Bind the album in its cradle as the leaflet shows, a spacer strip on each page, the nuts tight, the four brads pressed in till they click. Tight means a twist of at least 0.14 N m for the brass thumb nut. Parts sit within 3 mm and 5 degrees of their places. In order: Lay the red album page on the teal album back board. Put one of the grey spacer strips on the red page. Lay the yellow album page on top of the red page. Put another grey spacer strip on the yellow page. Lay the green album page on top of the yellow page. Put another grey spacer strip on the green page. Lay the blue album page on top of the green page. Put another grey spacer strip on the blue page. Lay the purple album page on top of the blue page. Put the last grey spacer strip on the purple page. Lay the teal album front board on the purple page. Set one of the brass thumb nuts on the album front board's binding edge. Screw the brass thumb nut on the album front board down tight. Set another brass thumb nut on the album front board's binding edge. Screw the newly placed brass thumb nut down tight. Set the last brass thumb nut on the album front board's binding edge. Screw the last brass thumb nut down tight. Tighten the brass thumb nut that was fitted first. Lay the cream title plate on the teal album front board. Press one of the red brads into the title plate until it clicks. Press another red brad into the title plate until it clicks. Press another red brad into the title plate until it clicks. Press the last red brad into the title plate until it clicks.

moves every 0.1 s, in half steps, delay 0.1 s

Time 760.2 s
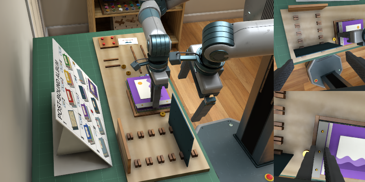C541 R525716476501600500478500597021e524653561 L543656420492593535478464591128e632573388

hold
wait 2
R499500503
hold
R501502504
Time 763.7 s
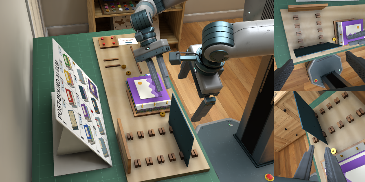C541 R534695473531567433416552513026e528674600 L543656420492593535478464591128e632573388

R515468473437474560500
R515466473439474559500
R515468475444476556500
R514474481453480544500
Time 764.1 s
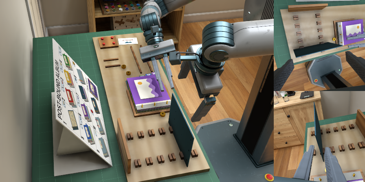C541 R536690468522550417403521487026e533682606 L543656420492593535478464591128e632573388

R511480488465486534500
R505486494479492519500
R504492499
hold
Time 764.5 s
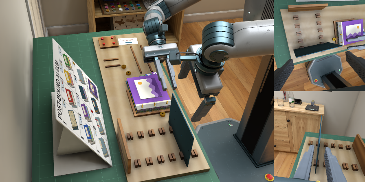C541 R537687466521539410403501477026e536686607 L543656420492593535478464591128e632573388

hold
hold
R505502489
R507508476
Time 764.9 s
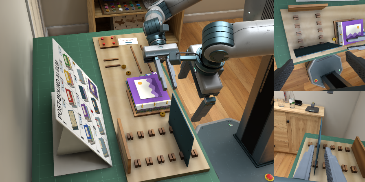C541 R537687466521538410403500477026e536686607 L543656420492593535478464591128e632573388

R513518455
R515524444
R516522445
R514516457
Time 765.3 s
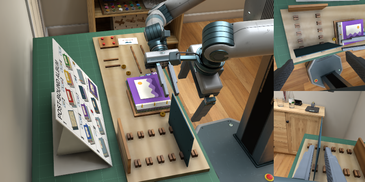C541 R539691458521538410403500477026e537688600 L543656420492593535478464591128e632573388

R509510474498500501500
R505504489
hold
R501498502500500500474
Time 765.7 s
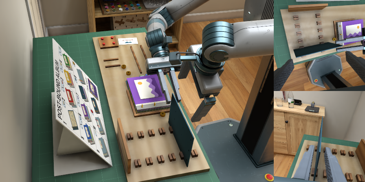C541 R540692454521537410403500477026e538689596 L543656420492593535478464591128e632573388

hold
hold
hold
hold
hold
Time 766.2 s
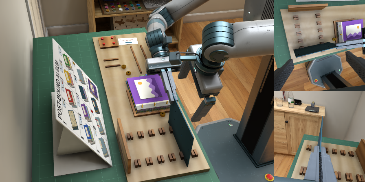C541 R540692454521538410403500477002e538689596 L543656420492593535478464591128e632573388

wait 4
R501478504
R501458509499500503500
R497434524
R492426544
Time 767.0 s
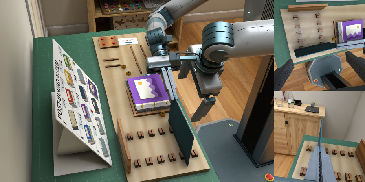C541 R540689455521538410403500477002e536687597 L543656420492593535478464591128e632573388

R485436581
R477456615
R469476642
R465488657499500498500
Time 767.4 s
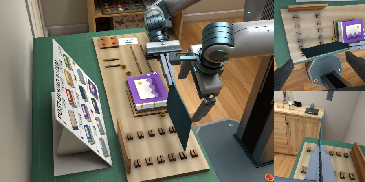C541 R537680467520538410403499477002e534682610 L543656420492593535478464591128e632573388

R464494663
R464496663499500496500
R462498654502500492500
R459502642505500482500
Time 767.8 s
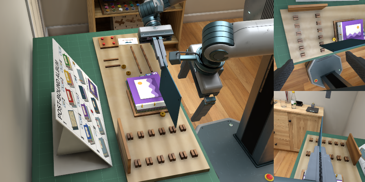C541 R531679492521538410403500478002e539678634 L543656420492593535478464591128e632573388

R454506614511500466500
R449510588515502451500
R441512559520502433500
R439514542525502423500
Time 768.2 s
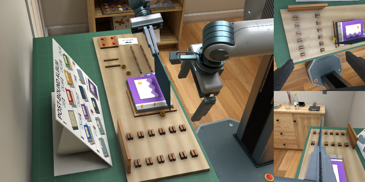C541 R523680510528539412404520479002e542674643 L543656420492593535478464591128e632573388

R439518527526504414500
R443524520528504413500
R446538513529506412500
R448550506529506412500
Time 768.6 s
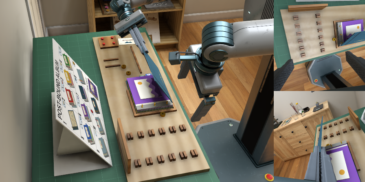C541 R513684515544534417424563486002e537673635 L543656420492593535478464591128e632573388

R457564501528508413500
R462574497527510416500
R471580496528510420500
R476578497527510426500
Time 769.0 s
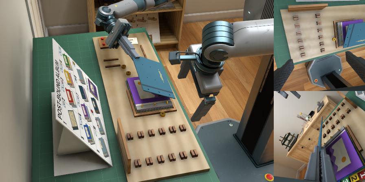C541 R506694515555523419462593500002e534676624 L543656420492593535478464591128e632573388

R483566497523508441500
R490548500517506457500
R497528499509504474500
hold
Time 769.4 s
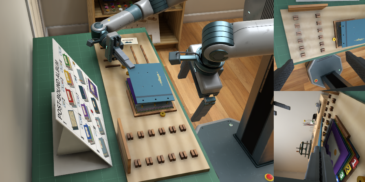C541 R503704514557514419494599513002e533679616 L543656420492593535478464591128e632573388

hold
hold
R501498502
hold
hold
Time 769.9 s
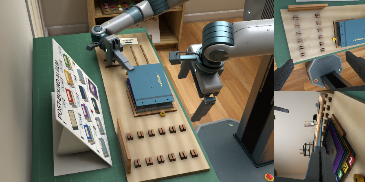C541 R503706514557513419497599514002e534679616 L543656420492593535478464591128e632573388

R502502503497500499500
R501506504
R501508504
R502506503497500499500
R502506503
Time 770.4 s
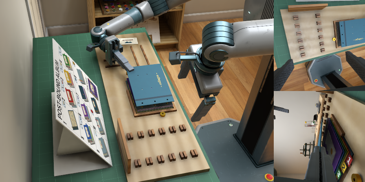C541 R503707515557512419497599513002e534680615 L543656420492593535478464591128e632573388

R504506502500500500500
R501506502503500501500
R503508501506500501500
R503504501506500501500
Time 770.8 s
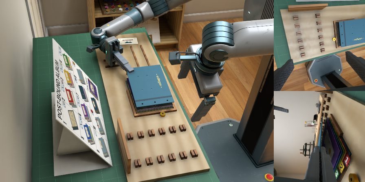C541 R503708515557513419497599513002e534680615 L543656420492593535478464591128e632573388

R503502501
hold
hold
hold
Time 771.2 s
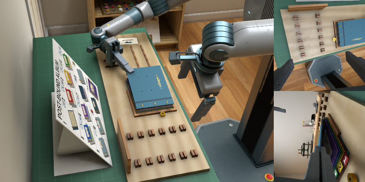C541 R503709515557515419497599516002e534680615 L543656420492593535478464591128e632573388

hold
L503498501
L506496498500498500500
L508494494500496500500
L512492489501494502500
L518490483503492501500
L521488478503490501500e519498496
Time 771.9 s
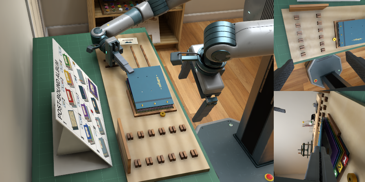C541 R503709515557515419497599516002e534680615 L544655419491593535476464590128e634574387

L525486473502488499500
L529484468502486499500
L534484465503484498500
L540484463504484499500e542502491
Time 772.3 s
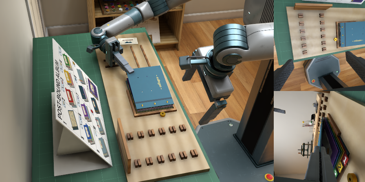C541 R503709515557515419497599516002e534680615 L548653414489593536470463588128e640574386

L543484461506482498500e549504491
L548484460507480500500e554506490
L551484461509478499500e557512488
L553486461511476498500e561516487
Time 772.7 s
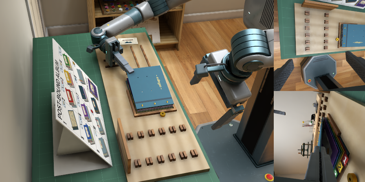C541 R503709514557515419497599516002e534680615 L554651408485591538461460583128e650575384

L556488462513476498500e561520487
L560492464515476497500e566526486
L561496468516476499500e569532487
L561500473518476498500e569538487
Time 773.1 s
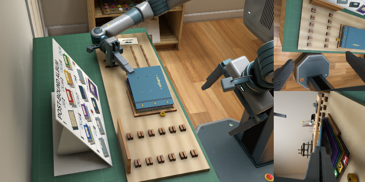C541 R503709514557515419497599516002e534680615 L563650401481589542450454574128e662579382

L560502478521476498500e567544488
L559506487522478497500e564550488
L556510493525478497500e560556488
L553516500527480496500e557564488
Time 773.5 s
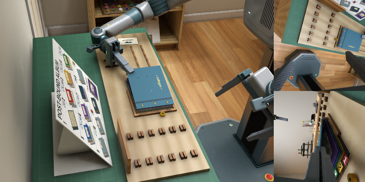C541 R503709514557515419497599516002e534680615 L572650397475584549441447561128e674587380

L547518509529482497500e553572488
L541522518532484497500e546574490
L536524528534488496500e536582490
L529524536534490496500e529588490
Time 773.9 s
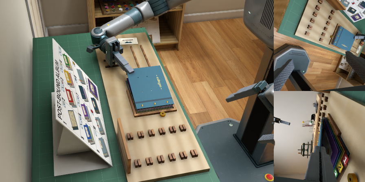C541 R503709514557515419497599516002e534680615 L579654398471575559435439545128e683600378

L520512540536486492500e520586491
L512498538536480485500e513574494
L506494534531478479500e503574493
L505504528525478473500e496576491
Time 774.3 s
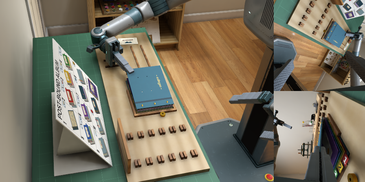C541 R503709514557515419497599516002e534680615 L582656403468564570428435526128e686612377

L501514523521480471500
L499522523517482469500
L491524526515484468500e470584491
L485522527512484468500e461578493
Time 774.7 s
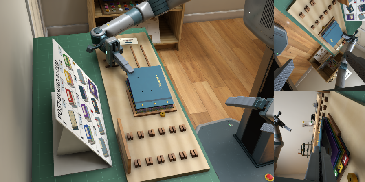C541 R503709514557515419497599516002e534680615 L581658406470560574417446510128e684623376

L478520532510486469500e454568493
L473516535507486468500e445566494
L468512539506488469500e435558494
L465508538503488469500e429554495
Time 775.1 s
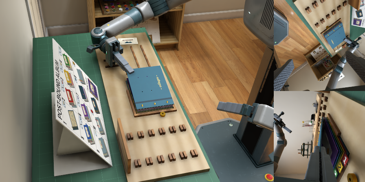C541 R503709514557515419497599516002e534680615 L578661411475561575408461501128e677632375

L462506540500490468500e425544496
L461502542499490470500e420536496
L459500543496490469500e418526498
L456494542492490471500e417518499
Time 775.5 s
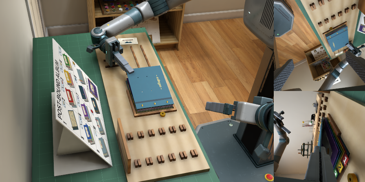C541 R503709514557515419497599516002e534680615 L572663417481564574403478495128e666638374

L456490542491490472500e415508500
L457488539489488473500e416502502
L458486538486488476500e417496503
L459496535480492477500e414492505
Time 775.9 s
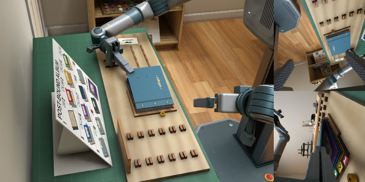C541 R503709514557515419497599516002e534680615 L565662423488570570401493490128e653639374

L461508532472496480500e411488508
L462514526467500484500e406484511
L462514519465500485500e411476512
L461510514465500488500e413468514
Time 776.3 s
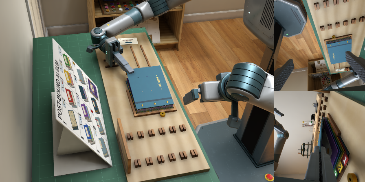C541 R503709514557515419497599516002e534680615 L558663427495580559401503488128e639636376

L464506510463500489500e416468516
L465502509463498492500e422464517
L467496505462498494500e428462518
L470492501463496496500e435462518
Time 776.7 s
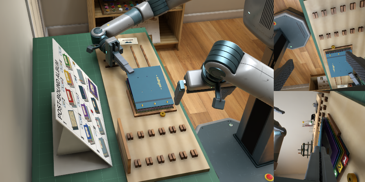C541 R503709514557515419497599516002e534680615 L552665429500591542401507487128e628631378

L470488499466496497500e438458518
Re497498495 L472486498467496498500e443460520
L473484496470494499500e448460519
L475480495471494500500e455460519
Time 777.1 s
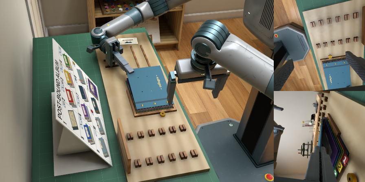C541 R503709515557515419497599516002e533680616 L547663428502597525402506483128e619624381

L479482495474494501500e461462517
L482480495477496501500
L484482494477496501500
L487482495481496501500
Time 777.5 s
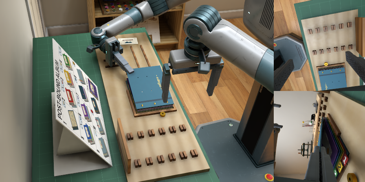C541 R503709515557515419497599516002e533680616 L543661428501599511402503480128e614619383

L489486495484496501500e475480512
Re500500490 L491486497487498502500e482480510
L494488499489498502500e484484509
L497492499e492488506
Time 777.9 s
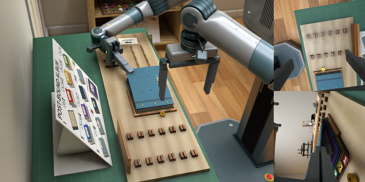C541 R503709515557515419497599516002e534679615 L541659427500600502402501478128e611615384

Le495492503
hold
hold
hold
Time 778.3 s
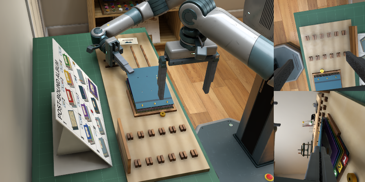C541 R503709515557515419497599516002e534680615 L541658426500600500403500477128e611614385

hold
R501498502500500500518 L500518514500500500460e489502505
R501498502501500502500 L497540531500500500460e486500507
R499504506510500510500 L492572556500500500460e475514512
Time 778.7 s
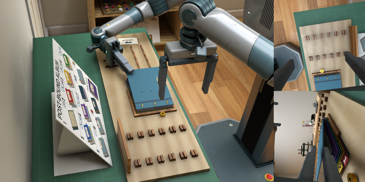C541 R503709515557515419497599516020e534680615 L540660428500600500403500477093e610614385

R498510511518498519500 L489596573500500500460
R490514521529498531500 L487612587500498500460
R484518533536496538500 L487620591500498500480
R477512547534498535500 L486624592
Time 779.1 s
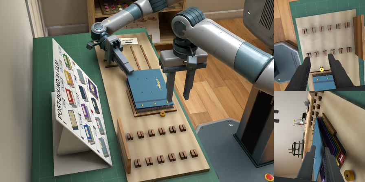C541 R501711517555533423483594528020e531675620 L538677440501600500403501477034e604620388

R475504556526496528500 L487624591
R475492551525488526500 L487624591
R477484540529476531500 L487622591
R478478525537464540500 L486620589e446566549
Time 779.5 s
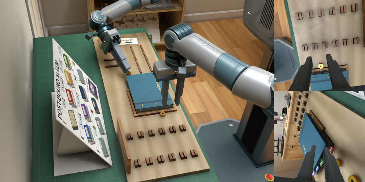C541 R497711525552552432467585540020e528666624 L536697454501600499403501476034e595631394

R480474516544456547500 L487614584501498502500
R481472522551456553500 L491592569
R483474536551460557500 L496566551
R490478563551468560500 L499536530
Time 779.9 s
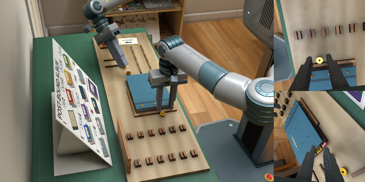C541 R494708528546579461436561548020e521652618 L534713466501600500403501476034e588640401

R495482588550476563500
R502488613550486565500 L502504506
R506490622544494564500
R507492606533498552500
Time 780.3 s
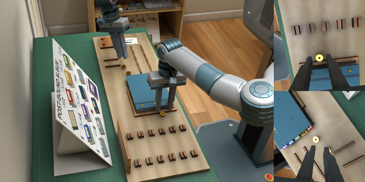C541 R493706544517598489417520551020e521641627 L534715468500600500403500475034e587641403

R508494579523500537500
R506496547515500521500
hold
hold
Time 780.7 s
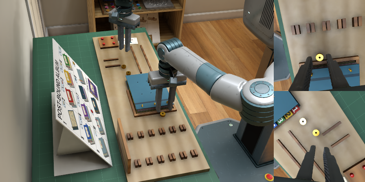C541 R494706554500600499415501553020e523638634 L533715468500600500403500475034e587641403

hold
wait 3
R503498498 L502498499
L501498497
hold
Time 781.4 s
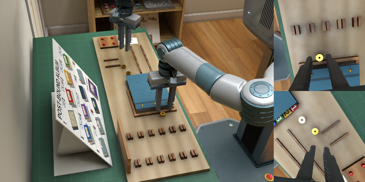C541 R494706554500600500415500553020e523638634 L533715468500600500403500476034e587641403

hold
hold
L504514499
L504528499
L506542501
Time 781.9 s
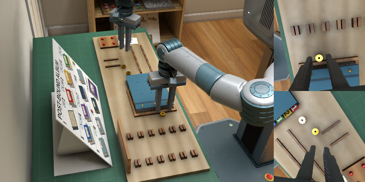C541 R494706554500600500415500553020e523638634 L533716467500600500403500476034e588642402

L504544502
L503536501
L503522501
hold
